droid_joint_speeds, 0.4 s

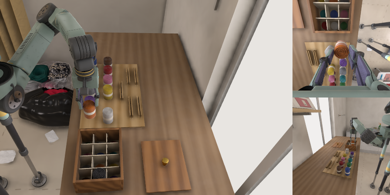R joints -66 112 58 126 53 100 20, 535 -32 192, 0 0 -100, -100 0 0, 43. Torso joints 581. Base. Camera 627 -675 887, 13 68 -72, 99 -10 8

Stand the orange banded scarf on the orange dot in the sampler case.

[0.78, 0.05, 0.20, -0.28, 0.12, -0.01, -0.46, 0.69, -0.001, 0.000, 0.000, 0.000]
